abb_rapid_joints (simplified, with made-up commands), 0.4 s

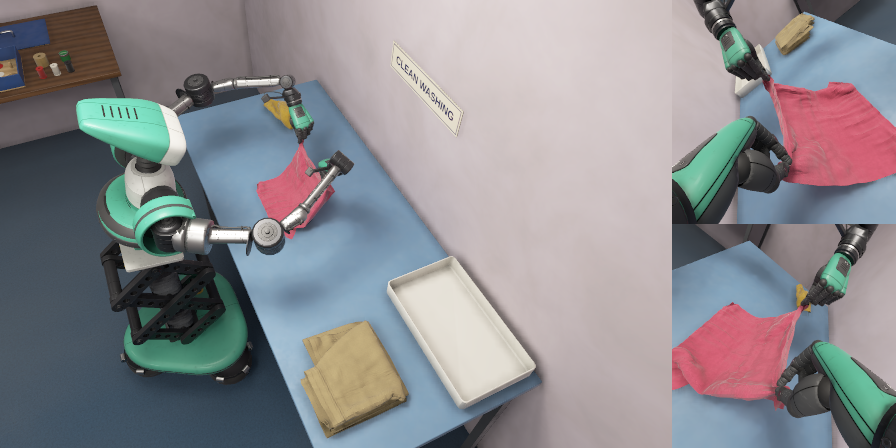R joints 96 32 -68 62 108 -85 -55, 610 -126 1002, 0 0 -100, 8 100 0, 0, tips 14 43 122, 17 55 124, 6 45 62, -10 43 56, -22 42 51. L joints 109 34 -92 61 127 -76 -59, 613 129 1002, 0 0 -100, -9 100 0, 0, tips 10 -45 121, 17 -52 124, 6 -45 63, -10 -43 56, -22 -41 51. Torso joints 207. Base. Camera 85 -1274 2320, 28 57 -77, 91 -42 2
T_ROB_R: MoveAbsJ [96.0,32.0,-68.4,62.0,108.2,-84.7,-54.7], v10, fine, tool0;
T_ROB_R: g_MoveTo 0.0;
T_ROB_R: Set_thumb [14.4,43.4,122.0];
T_ROB_R: Set_index [16.5,54.8,124.2];
T_ROB_R: Set_middle [6.3,45.2,62.3];
T_ROB_R: Set_ring [-10.1,43.4,55.7];
T_ROB_R: Set_little [-22.3,41.6,50.6];
T_ROB_L: MoveAbsJ [108.8,33.9,-92.4,61.4,126.8,-75.9,-59.4], v10, fine, tool0;
T_ROB_L: g_MoveTo 0.0;
T_ROB_L: Set_thumb [9.9,-45.3,121.2];
T_ROB_L: Set_index [17.0,-52.0,123.8];
T_ROB_L: Set_middle [6.1,-44.5,62.9];
T_ROB_L: Set_ring [-9.8,-42.5,56.0];
T_ROB_L: Set_little [-21.6,-41.4,51.1];
Set_torso [206.9];
Set_base [0.0,0.0,0.0];

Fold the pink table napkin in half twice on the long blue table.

T_ROB_R: MoveAbsJ [96.0,32.4,-68.3,62.9,108.2,-84.6,-54.2], v100, fine, tool0;
T_ROB_R: Set_thumb [19.8,70.2,107.4];
T_ROB_R: Set_index [22.3,26.2,108.1];
T_ROB_R: Set_middle [6.2,45.3,62.2];
T_ROB_R: Set_ring [-10.1,43.5,55.5];
T_ROB_R: Set_little [-22.0,41.6,50.5];
T_ROB_L: MoveAbsJ [109.0,34.5,-92.4,62.3,126.7,-75.7,-59.1], v100, fine, tool0;
T_ROB_L: Set_thumb [19.0,-71.1,107.7];
T_ROB_L: Set_index [22.7,-24.7,107.9];
T_ROB_L: Set_middle [6.1,-44.6,63.0];
T_ROB_L: Set_ring [-10.0,-42.2,56.1];
T_ROB_L: Set_little [-21.3,-41.4,51.2];
Set_base [35.3,0.0,-0.1];
